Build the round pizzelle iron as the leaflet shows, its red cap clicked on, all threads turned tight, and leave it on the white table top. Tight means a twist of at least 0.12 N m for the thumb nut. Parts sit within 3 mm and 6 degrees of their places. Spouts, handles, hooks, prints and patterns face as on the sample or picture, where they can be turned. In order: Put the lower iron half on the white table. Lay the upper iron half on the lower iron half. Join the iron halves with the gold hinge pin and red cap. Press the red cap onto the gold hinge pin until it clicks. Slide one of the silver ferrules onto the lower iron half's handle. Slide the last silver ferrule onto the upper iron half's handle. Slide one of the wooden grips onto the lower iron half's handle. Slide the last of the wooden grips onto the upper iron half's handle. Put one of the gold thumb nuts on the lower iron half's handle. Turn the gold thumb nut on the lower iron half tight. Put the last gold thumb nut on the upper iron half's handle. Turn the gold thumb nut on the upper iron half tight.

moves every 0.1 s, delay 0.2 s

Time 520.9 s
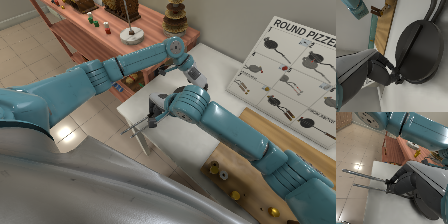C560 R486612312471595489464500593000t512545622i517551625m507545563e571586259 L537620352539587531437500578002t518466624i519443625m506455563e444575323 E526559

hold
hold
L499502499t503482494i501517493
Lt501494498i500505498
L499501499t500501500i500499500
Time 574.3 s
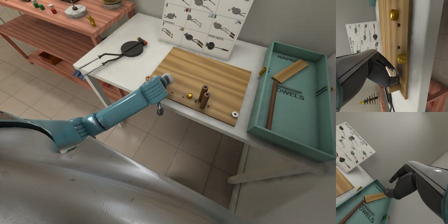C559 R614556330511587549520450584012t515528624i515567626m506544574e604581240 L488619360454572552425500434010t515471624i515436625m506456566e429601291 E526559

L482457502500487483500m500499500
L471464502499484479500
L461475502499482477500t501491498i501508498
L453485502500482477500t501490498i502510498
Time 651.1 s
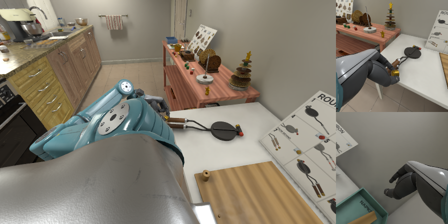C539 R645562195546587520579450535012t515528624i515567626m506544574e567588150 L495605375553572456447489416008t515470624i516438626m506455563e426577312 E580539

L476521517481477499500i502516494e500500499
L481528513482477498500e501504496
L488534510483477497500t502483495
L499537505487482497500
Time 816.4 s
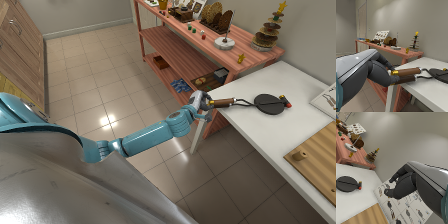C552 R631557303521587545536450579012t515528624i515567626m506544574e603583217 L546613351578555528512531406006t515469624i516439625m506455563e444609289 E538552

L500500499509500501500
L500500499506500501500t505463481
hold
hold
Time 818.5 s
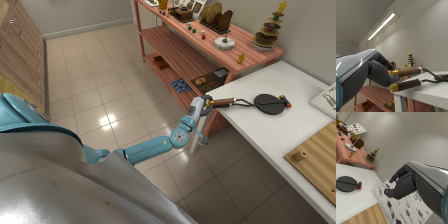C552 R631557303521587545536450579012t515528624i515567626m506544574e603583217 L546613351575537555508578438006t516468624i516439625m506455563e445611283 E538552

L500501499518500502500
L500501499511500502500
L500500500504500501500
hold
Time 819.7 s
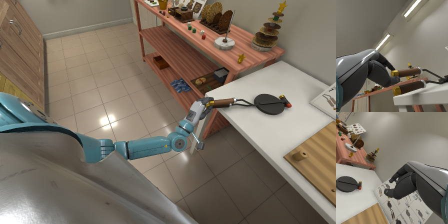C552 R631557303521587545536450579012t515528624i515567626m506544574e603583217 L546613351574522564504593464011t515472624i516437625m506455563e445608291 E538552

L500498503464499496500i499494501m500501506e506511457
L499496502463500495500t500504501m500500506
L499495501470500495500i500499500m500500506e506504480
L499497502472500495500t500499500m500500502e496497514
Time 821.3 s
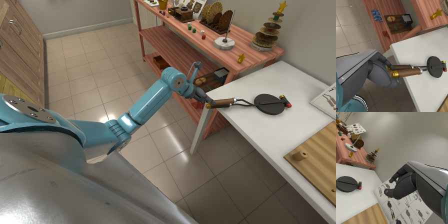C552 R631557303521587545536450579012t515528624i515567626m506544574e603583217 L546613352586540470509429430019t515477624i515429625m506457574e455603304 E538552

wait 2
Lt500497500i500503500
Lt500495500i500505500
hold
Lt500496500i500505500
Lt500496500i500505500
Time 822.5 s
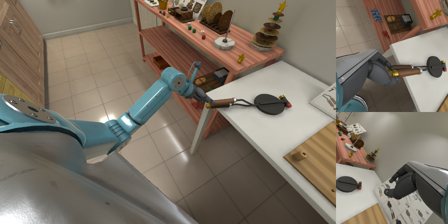C552 R631557303521587545536450579012t515528624i515567626m506544574e603583217 L546613352586541471510429430010t515471625i515436626m506457574e455603304 E538552

Lt504463482m500500497
Lt504463482i506536480m500500497
Lt503470487i506530486m500500497
Lt502477491i504523490m500500497
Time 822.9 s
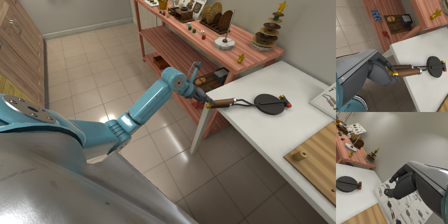C552 R631557303521587545536450579012t515528624i515567626m506544574e603583217 L546613352586541471510429430006t516468624i516439625m507457570e455603304 E538552

Lt501483494i503517494m500500497
Lm500500497
Lm500500497
L500500500501500501500
L499500499503500501500m500499498
L499499499506499501500
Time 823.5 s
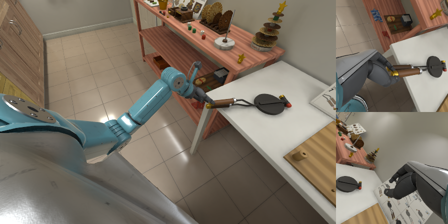C552 R631557303521587545536450579012t515528624i515567626m506544574e603583217 L546613352586541471510429430007t516469624i516438625m507456565e455603304 E538552

L499500499508499501500
L499500499509500501500t501479493i503521492m500499499
L499499499510500501500t502475490i505525489
L499499499512500502500t502471488i505528487
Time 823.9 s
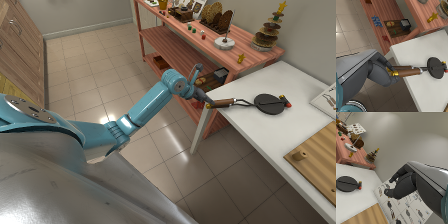C552 R631557303521587545536450579012t515528624i515567626m506544574e603583217 L546613352586545475512436424007t516469624i516438625m507455563e454604303 E538552

L499499499514500502500t503468486i507531485
L499500499516500502500t503465483i507535481
L499500499517500502500t503463482i507536480
L499500498518500503500e491503494
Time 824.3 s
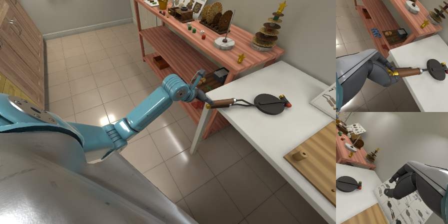C552 R631557303521587545536450579012t515528624i515567626m506544574e603583217 L546613352585551484513452413007t516469624i515439625m507455562e452605301 E538552

L500499498519501503500
L500500498519501503500
L500500498519500502500
L499500498517500502500
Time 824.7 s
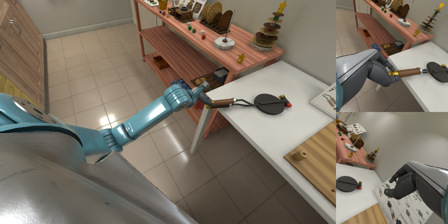C552 R631557303521587545536450579012t515528624i515567626m506544574e603583217 L546613352582557498514477404006t516468624i516439625m507455562e449606298 E538552

L499500499511500501500
hold
hold
L499501500501500501500
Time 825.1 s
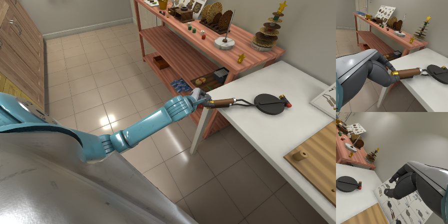C552 R631557303521587545536450579012t515528624i515567626m506544574e603583217 L546612352581558510514497401006t516468624i516439625m507455562e447608293 E538552

L499501500507500502500
L500501499514500502500
L500501498518500502500
L500501497519500502500
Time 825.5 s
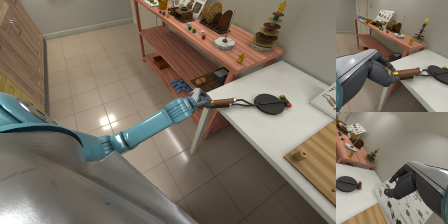C552 R631557303521587545536450579012t515528624i515567626m506544574e603583217 L546612352580558514514504401006t516468624i516439625m507455562e447608293 E538552

L499501498519500503500
L499501498519501503500
L500501498519501503500e498503487
L500502498519500503500
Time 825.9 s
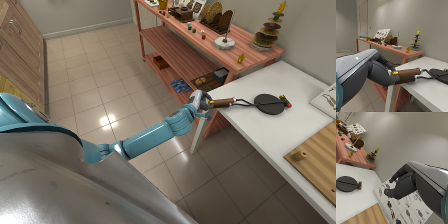C552 R631557303521587545536450579012t515528624i515567626m506544574e603583217 L546612351578555529513531406006t516468624i516439625m507455562e446610286 E538552

L499502498519500502500e499501490
L499502498519500502500e496500498
L499502499519500503500
L499502499518500503500
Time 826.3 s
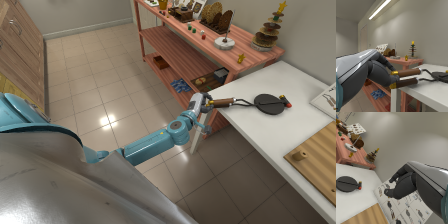C552 R631557303521587545536450579012t515528624i515567626m506544574e603583217 L546613351576548543511556418006t516468624i516439625m507455562e446611281 E538552

L500501499511501502500
hold
L499501500501500500500
Lt503467485i506532483
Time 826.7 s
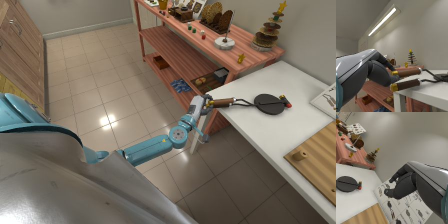C552 R631557303521587545536450579012t515528624i515567626m506544574e603583217 L546613351575541552509572431006t516468624i516439625m507455562e445611281 E538552

Lt504464482i507535480
hold
L499500500504500501500
L500501499511500502500
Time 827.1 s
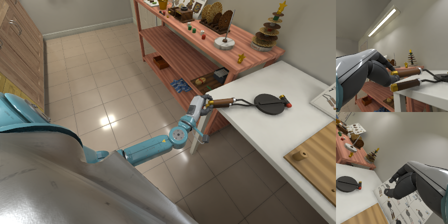C552 R631557303521587545536450579012t515528624i515567626m506544574e603583217 L546613351575541552509572431006t516468624i516439625m507455562e445611281 E538552

L500502499517500502500
L499502499519500502500
L499501499515501502500
hold
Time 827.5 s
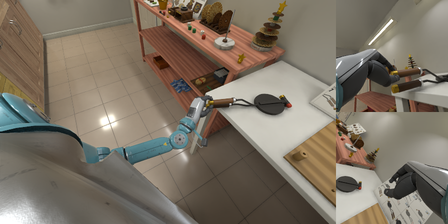C552 R631557303521587545536450579012t515528624i515567626m506544574e603583217 L546613351574532559507583445006t517468624i516439625m507455562e445610284 E538552

hold
hold
Lt501480493i503519492
Lt501500500i500501500
Lt500501500i500499500
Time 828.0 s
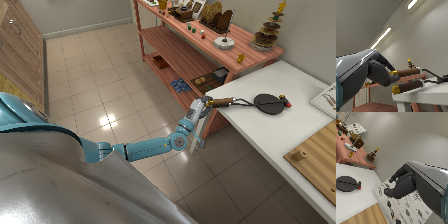C552 R631557303521587545536450579012t515528624i515567626m506544574e603583217 L546613351574528561505588454006t517468624i516439625m507455562e444609288 E538552

L500500500499500500500t500501500i500499500
L500500500498500499500t500501499i500499499
L500500500494499499500t500502499i500499499
L500499502482499498500t499507500i500493500m500501504
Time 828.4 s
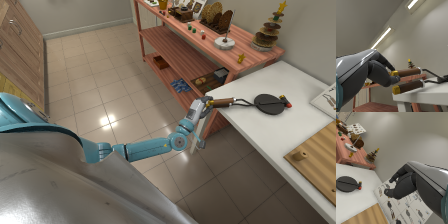C552 R631557303521587545536450579012t515528624i515567626m506544574e603583217 L546613351574528561505588453010t517471624i515436625m507455562e444609288 E538552

L499498503470499496500i500492501m500502507
L499496502468500495500t499504501m500502507e507504478
L500496502471500495500i500499500m499500506e501499501
L500498503469500496500i500502500m499500505e497496518
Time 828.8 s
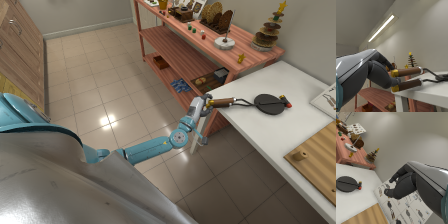C552 R631557303521587545536450579012t515528624i515567626m506544574e603583217 L546613351575542551510569429019t516477624i515429626m507457568e446611279 E538552

L500500503465500496500t499500500
L500501503460500495500i500501500m500500502
L500501504455500494500e505491534
L500502504451500494500e509489536
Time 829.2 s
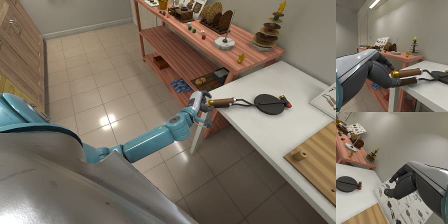C552 R631557303521587545536450579012t515528624i515567626m506544574e603583217 L546613352578554532513535407019t516477624i515429626m506457573e446610285 E538552

L500502504450500494500
L500502504450500493500
L500502503453501493500
L500501501470501496500
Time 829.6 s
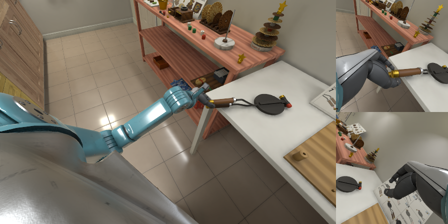C552 R631557303521587545536450579012t515528624i515567626m506544574e603583217 L546613352583555494514467407019t515477624i515429626m506457574e450606298 E538552

hold
hold
L500499499500500500500
hold
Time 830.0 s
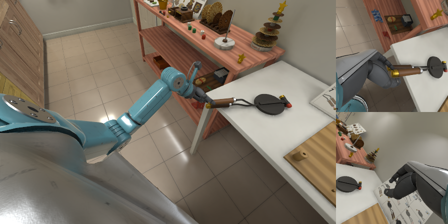C553 R631557303521587545536450579012t515528624i515567626m506544574e603583217 L546613352586541471510429430019t515477624i515429626m506457574e455603304 E538552

L500500500
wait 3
L500501500
hold
L500501500
hold
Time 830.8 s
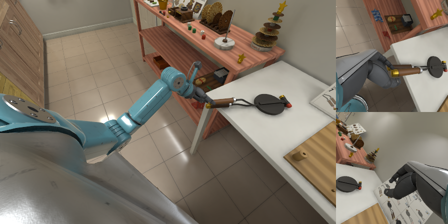C552 R631557303521587545536450579012t515528624i515567626m506544574e603583217 L546613352586541471510429430019t515477624i515429626m506457574e455603304 E538552

hold
hold
L500500502
L499500503500501500500
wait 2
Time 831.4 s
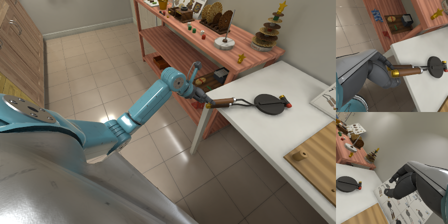C552 R631557303521587545536450579012t515528624i515567626m506544574e603583217 L546613352586541471510429430019t515477624i515429626m506457574e455603304 E538552

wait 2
Lt500498500i500503500
Lt500496500i500506500
Lt500496500
Lt500496500i500506500
Lt500496500i500506500
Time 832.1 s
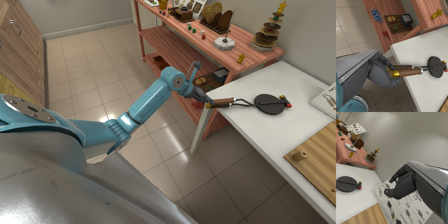C552 R631557303521587545536450579012t515528624i515567626m506544574e603583217 L545613353586541470510429430016t515475624i515432626m506457574e455603305 E538552

Lt500496500i500506500
Lt500501500
Lt501487496i502515494m500500499
Lt503472489i506528486m500500497
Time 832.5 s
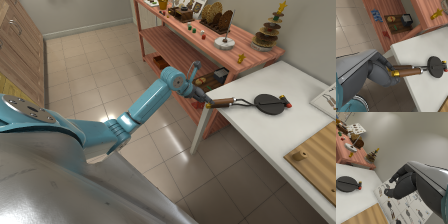C552 R631557303521587545536450579012t515528624i515567626m506544574e603583217 L545613353586541470510429430009t515472624i515437626m506457574e455603305 E538552

Lt505461481i508537478
Li507536480m500500497
Lt504462482m500500497
Li507536480m500500497
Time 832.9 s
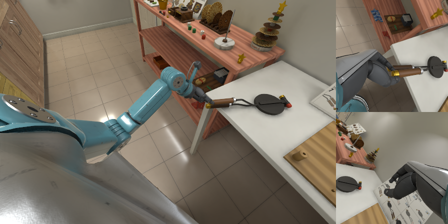C552 R631557303521587545536450579012t515528624i515567626m506544574e603583217 L545613353586541470510429430006t516470624i516440625m506457571e455603304 E538552

Li507537479m500500497
hold
Lm500500497
hold
Lm500500497
